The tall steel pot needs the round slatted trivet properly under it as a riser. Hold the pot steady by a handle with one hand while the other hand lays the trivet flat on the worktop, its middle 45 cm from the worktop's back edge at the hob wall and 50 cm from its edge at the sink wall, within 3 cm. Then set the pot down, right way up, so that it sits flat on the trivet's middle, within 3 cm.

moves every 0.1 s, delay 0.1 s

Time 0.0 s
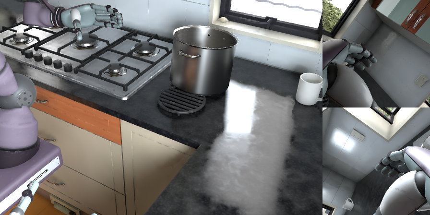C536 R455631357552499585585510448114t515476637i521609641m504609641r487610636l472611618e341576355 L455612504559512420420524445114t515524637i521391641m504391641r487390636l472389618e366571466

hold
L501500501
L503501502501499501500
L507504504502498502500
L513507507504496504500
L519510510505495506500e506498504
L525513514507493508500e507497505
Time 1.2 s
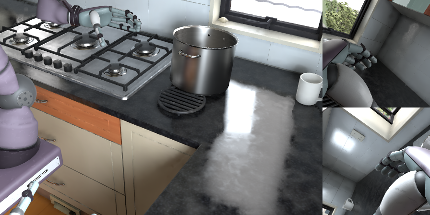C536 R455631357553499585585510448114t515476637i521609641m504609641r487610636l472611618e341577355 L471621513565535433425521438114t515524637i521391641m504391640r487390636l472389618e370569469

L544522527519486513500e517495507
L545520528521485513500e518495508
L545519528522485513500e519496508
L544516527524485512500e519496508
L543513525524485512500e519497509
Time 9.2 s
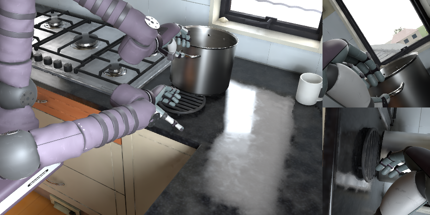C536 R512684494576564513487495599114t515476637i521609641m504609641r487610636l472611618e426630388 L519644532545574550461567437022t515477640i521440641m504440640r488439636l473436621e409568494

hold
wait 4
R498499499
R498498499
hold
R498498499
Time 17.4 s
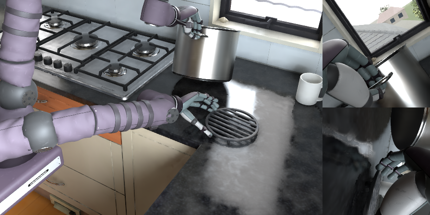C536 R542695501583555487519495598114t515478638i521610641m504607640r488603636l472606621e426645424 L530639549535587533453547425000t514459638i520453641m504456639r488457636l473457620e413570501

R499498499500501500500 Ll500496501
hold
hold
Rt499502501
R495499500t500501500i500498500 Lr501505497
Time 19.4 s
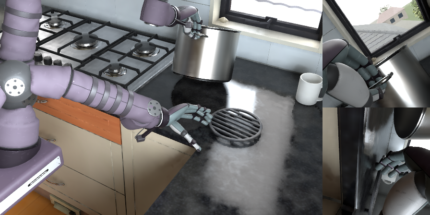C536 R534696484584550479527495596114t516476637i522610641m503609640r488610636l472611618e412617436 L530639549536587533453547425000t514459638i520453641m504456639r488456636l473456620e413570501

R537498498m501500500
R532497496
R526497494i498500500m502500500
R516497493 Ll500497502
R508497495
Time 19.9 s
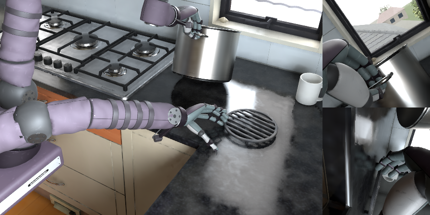C536 R547696484584550479527495596114t517476637i522609641m503610640r488610636l472611618e425635421 L530639549535587533453547425000t514459638i520453641m504456639r488456636l473456620e413570501

hold
Ri497500500
Lr501506496
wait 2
Ri496500499
Rm502499501
Ri496501499
hold
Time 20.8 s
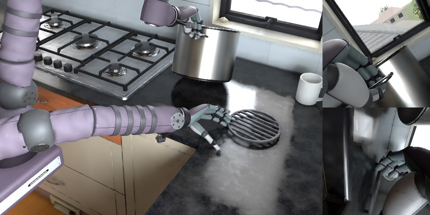C536 R549696483584550478527496596114t517476637i522608640m504609641r488610636l472611618e426640419 L530639549535587533453547425000t514459638i520453641m504456639r488456636l473457620e413570501

hold
hold
Ri495502500
hold
Rm502499500
hold
hold
hold
hold
Rm503498500
Ri495501499
Rm503498499
hold
hold
hold
Ri494502499m502499501
hold
hold
Ri495502499m503499501
hold
hold
Ri495502499
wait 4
Rm504499501
hold
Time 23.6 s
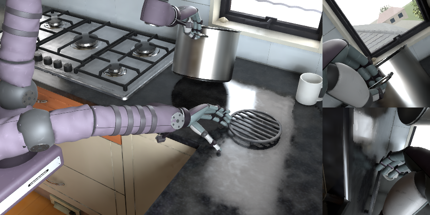C536 R549696483584550478527496596114t517476637i521610640m504610640r488610636l472611618e426640419 L530639549535587533453547425000t514459638i520453641m504456639r488456636l473457620e413570501

Rt498508503i500495500m500495500r500495500l500494502
R493498500t498509503i502497501m498499499l500495503 L497497497
R487494500t499516505i503493502m498498500r500495500l500497502 L496497496
R481486500504500502500t500523504i502489502m499496500r500497500l500499501 L494499491501500499500
R477480499508499505500t501532503i501483502m500491500 L491500486502500498500
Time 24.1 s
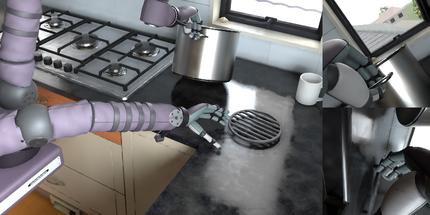C536 R547695483584550479527495596102t515489641i520605641m504607641r488604636l472606621e425637420 L530640548535587533453547425000t514459638i520453641m504456639r488456636l473457620e413570500

R478476498513498508500t500492497i500501499m500498500r500497500l500498500 L487503477504500498500
R481475499516497510500t500491496i500495498m500489500r500488500l500489500 L483506470506500497500
R485473499518497511500t500489496i500494498m500488500r500488500l500489499 L478511464508501496500e493495483
R487471499518497511500t500504498i500490499r500488500l500491499 L473515462509502495500e492495482
R488470499519497512500t500510500i500488500m500488500r500488500l500490499 L469519463510504494500e492496483
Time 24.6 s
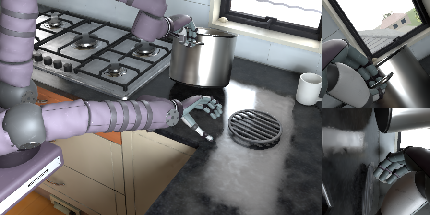C536 R540687484578562492526480594080t515496640i521591640m504591641r488592636l472594621e425628408 L525644539539584539455554429000t514459638i520453641m504456639r488456636l473457620e411569497

R488470499519496511500t500512500i500488500m500488500r500488500l500488500 L467523466510506494500e494498488
R488471498519496511500t500511500i500488500m500488499r500488500l500488500 L466525471509507493500e496499492
R488473498519496511500t500507500i500488500m500488500r500488500l500487500 L467526477509507494500e501500498
R489473498519497512500t500505500i500488500m500488500r500488500l500488500 L469525483508507494500e504502504
R488474499519497512500t500504500i500488500m500488500r500488500l500488500 L472523488506507495500e507503508
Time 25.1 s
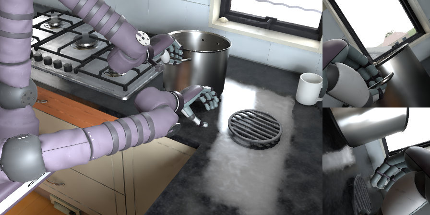C536 R535677485568572511526462589049t515510640i521574640m504575640r488574636l472578621e428636392 L514653528548575545455566439000t514459638i520453641m504456639r488456636l473456620e408567492

R488473499519497511500t500505500i500494500m500495500r500495500l500495500 L478517492504506496500e506504509
R488474499519496511500t500506500i500495500m500495500r500495500l500495500 L485513495503504497500t503479491i499513494m500504498r501505497e506503507
R489475499519496511500t500507500i500497500m500496500l500496500 L491506497t501492497i500505498m500502499r500502499l500499500e504502504
R489476499519496511500t500506499i500496499m500497499 Lt500501500i500499500m500499500r500499500
R488475499519497511500t501517496i500489497m500494498 L496498499t500503500i500496500m500497500r500497500l500497500
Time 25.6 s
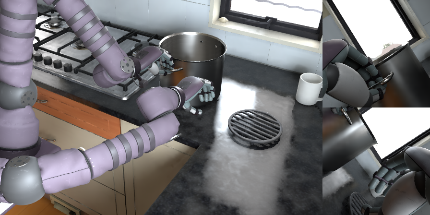C536 R530666486553577536531443576027t515519640i521561640m504561641r488562636l472564621e428644384 L507660525556569547454572448000t514461639i520453641m504456639r488455636l474457620e410568495

R488476499519497511500t500502500i500499500m500499500e500521494 L496497498t500504500i500494500m500494500r500496500l500497500
R489479499517497510500t500509498i500497499m500497499e500520494 L496497497t500514500i500488500m500489501r500484500l499481501
R492483499514497508500t499494502i500506502m500503501e501518497 L496497497t501515500i500489500m500486501r499484499l500484500
R494488499509498506500m500502501e501511499 Li501493500r500487499l500490500
Re501506501 Lt501503500m500494501r500496500l500494500
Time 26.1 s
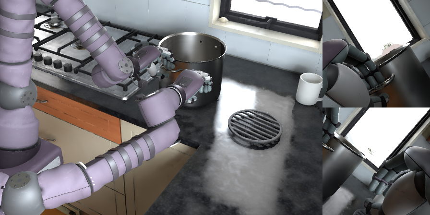C536 R526658487542573554536432564013t515529638i521557639m504558639r488561636l472564621e428652381 L506660525556569547455572448017t514475639i520441641m504445639r488441636l473442620e410568494

Lm500495502r500501500
Lm500495502
Lm500494502r500501500
Lm500494502
R498498500 L498497499m500493502
R496497501501500500500 L495494497m500493502
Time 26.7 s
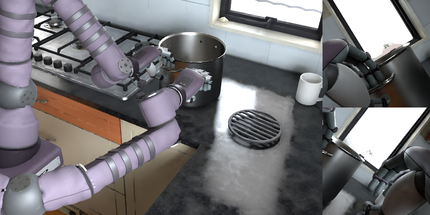C536 R525657487539572557538431561022t515523640i521560641m504560641r488561636l472564621e428654381 L506660524556569547455572448023t515478639i521439641m504441640r487438636l473436620e410568494

R493496503 L492489494m500492502
R491494504502501501500 L488483492
R489493506503501502500 L487478493498500500500t500511501i500488500m500489500r500489500l500489500
R488492506504501502500 L487470497497500500500t500516500i500483500m500488499r500484500l500488501
R487493506504500502500 L490462503494500500500i500486500m500491499r500488500l500488500
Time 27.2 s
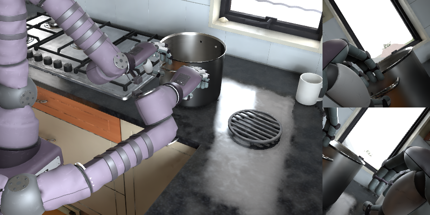C536 R523655488539571559539430559022t515523640i521560641m504560641r488561636l472564621e428652380 L503654522556569546455572447038t515484640i521432641m504428641r487431636l473429621e403566486

R487493507503500502500 L493454511492500500500r500494500l500493500e449503453
R488493507503500502500 L500451520490500500500t500502500
R488493508 L512454531488500500500
R488493508503500501500 L526465540487500499500
R488494509503500501500 L537481547487500499500
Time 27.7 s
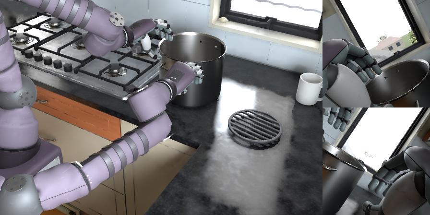C536 R518653491537570562541428556022t515523640i521560641m504560641r488561636l472564621e427651378 L503638529555575537454564438056t515494639i521423641m504422641r487422636l473420621e386566471

R487494510 L544495550488499499500
R486493511502501501500 L547503551489499500500
R483493515502501501500 L548507550490499499500
R479493520 L548507550490500499500
R475493526501500501500 L548508550490500499500
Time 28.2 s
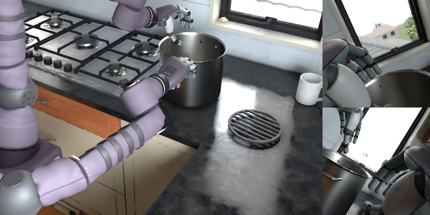C536 R513651496537568564543427553022t515523640i521560641m504560641r488561636l472564621e427648377 L522636548555580525455553428056t515494639i521423641m504422641r487422636l473420621e401566486

R471493531 L549508551490500499500
R470493535 L549509550489499499500
R470494537 L549509550489499499500
R474498536 L546508547490499499500
R481504534 L539506541492500499500
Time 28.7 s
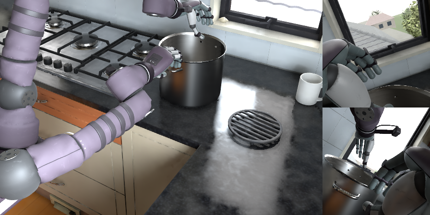C536 R503648510536568564543427553022t515523640i521560641m504560641r488561636l472564621e426637381 L542640567555583513456542421056t515494639i521423641m504422641r487422636l473420621e417574510

R490509530 L528504530494500499500e519528540
R497512524 L515502517
R501511516
hold
L499500499
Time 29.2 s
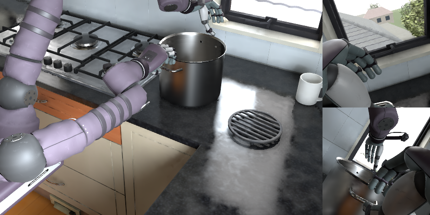C536 R500652520536568564543427553022t515523640i521560641m504560641r488561636l472564621e427634389 L552642577555583508456537418056t515494639i521423641m504422641r487422636l473420621e425583524

hold
hold
R499499500
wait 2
L498499499
L498500498
hold
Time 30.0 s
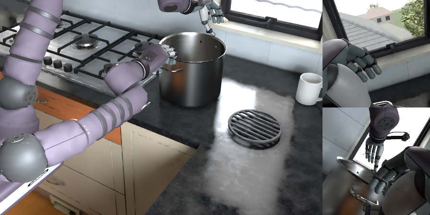C536 R500653521536568564543427553022t515523640i521560641m504560641r488561636l472564621e427635390 L552642577555583508456537418056t515494639i521423641m504422641r487422636l473420621e425583524

hold
hold
R501504505 L501512503
R503508511 L503525506
R505512514 L504536506500501500500
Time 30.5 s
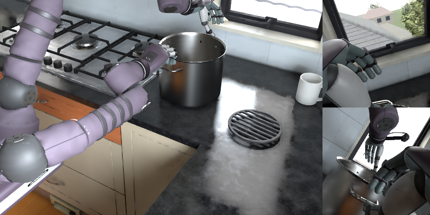C536 R501653521536568564543427553022t515523640i521560641m504560641r488561636l472564621e428635391 L552644577555583508456537418056t515494639i521423641m504422641r487422636l473420621e425583524

R505512514 L503537505
R504511511 L501534501
R504510510 L499531500t500501500i500505500m500505500r500505500l500505500
R504508508 L499526499
R502507507 L499519499i500505500m500505500r500505500l500505500
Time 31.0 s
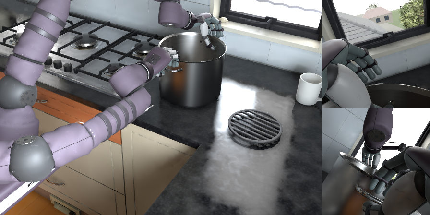C536 R503658526536568564543427553022t515523640i521560641m504560641r488561636l472564621e429641397 L553657578556583507455537419056t515495640i521424641m504423641r487423636l473421621e430588526

R501506505 L499510499i500505500m500505500r500505500l500505500
Li500505500m500505500r500505500l500505500
Rm499502501 L499502500i500505500m500505500r500505500l500505500
R499504502499500501500t500505500i500495500m500497501r500495500l500495500 Li500501500m500505500r500505500l500505500
Rm500496501 Lm500505500r500505500l500505500
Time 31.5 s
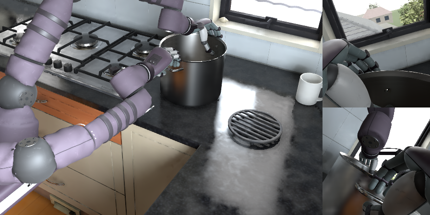C536 R504658528537567565543426552022t515523640i521560641m504560640r488561636l472564621e429644398 L553663578556583507455537419049t515495639i521431641m504432641r487432636l473429621e433589526

Rt500505500i500495500r500495500l500495500 Lm500505500r500505500l500505500
Rt500504500i500495500m500495500r500495500l500495500 Lm500505500r500505500l500505500
Rt500504500i500495500m500495500r500495500l500495500 Lm500505500r500505500l500505500
R498498499t500504500i500495500m500495500r500495500l500495500 L498498499m500505500r500505500l500505500
Rt500504500i500495500m500495500r500495500l500495500 Lm500505500r500505500l500506500
